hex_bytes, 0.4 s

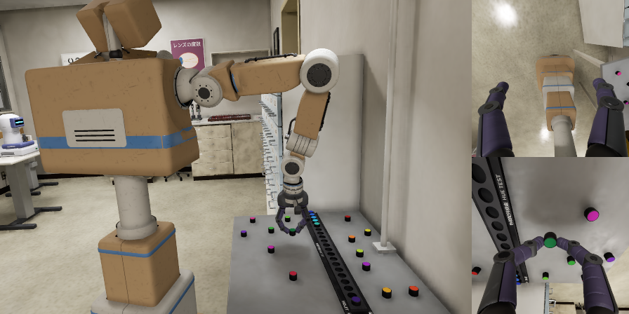R 152 462 939, 1 98 21, -100 0 3, 15, tips 0 -17 146, 0 15 146. L -279 193 1359, 0 100 0, 96 0 -29, 126, tips 0 75 146, 0 -74 147. Base. Camera 523, -1 22 97, 100 6 0

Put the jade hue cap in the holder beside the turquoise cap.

5394688A580C783802FE3800800800800800800800800800800800800000800800800800800800800800800
